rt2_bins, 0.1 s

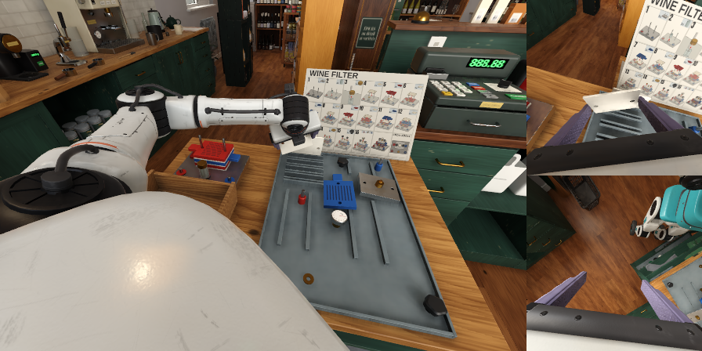R 360 -421 419, 0 0 -100, 0 100 0, 128. L 572 512 112, 53 47 -71, 83 -47 30, 109. Base. Head 54 41. Camera 119 68 504, 44 61 -66, 81 -59 0

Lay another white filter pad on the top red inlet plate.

0 128 128 128 128 128 128 0 117 135 131 111 114 151 58 128 128 128 128 128
